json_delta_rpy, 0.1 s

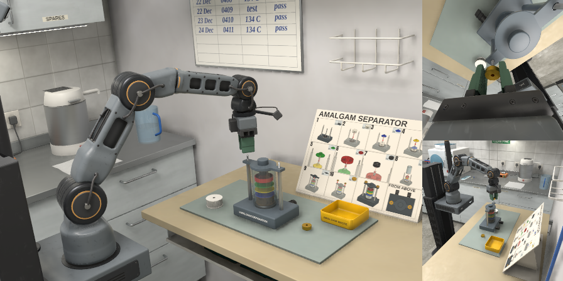R 560 -132 226, 1 0 -100, -57 -82 -1, 26. Base. Camera -457 -1121 690, 63 72 -29, 73 -68 -9

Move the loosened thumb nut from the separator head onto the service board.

{"arm": {"position": {"x": 3.9, "y": 1.1, "z": 4.8}, "rotation": {"roll": 0.0, "pitch": -0.1, "yaw": -11.7}, "grip": 0.18}}
